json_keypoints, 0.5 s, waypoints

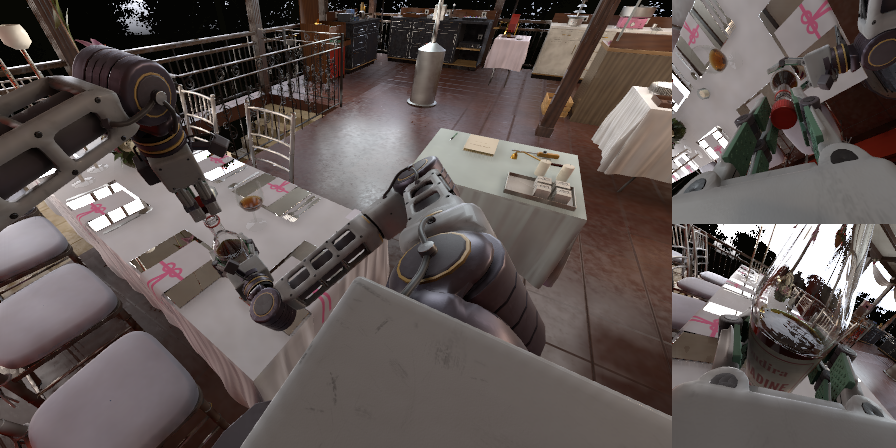R 557 -367 158, 93 -36 -6, -34 -92 17, 68. L 503 -309 371, 19 -24 -95, -87 40 -28, 29. Camera 71 -78 682, 38 -65 -66, -86 -51 0
{"right": {"points": [445.2, -324.0, 165.2, 572.3, -326.1, 150.9, 542.0, -407.6, 165.9]}, "left": {"points": [479.5, -280.5, 485.5, 481.2, -299.4, 364.5, 524.2, -319.0, 378.2]}}

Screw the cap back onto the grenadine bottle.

{"right": {"points": [444.7, -324.5, 165.7, 570.1, -331.0, 153.1, 543.1, -403.7, 165.9]}, "left": {"points": [479.0, -279.9, 485.8, 493.6, -304.7, 368.9, 511.1, -312.7, 374.5]}}
